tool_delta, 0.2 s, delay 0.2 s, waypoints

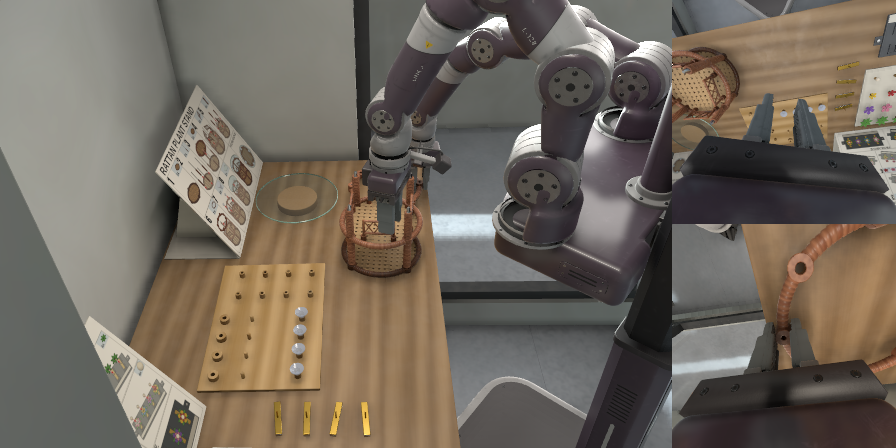R 177 979 1350, 0 100 0, -100 0 0, 20. L 62 700 857, 0 100 -1, -38 0 -92, 29. Base. Camera 1010, -3 63 77, 100 5 0

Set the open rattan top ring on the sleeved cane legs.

R501500416500500500480 L501500500500500501500 B500499501
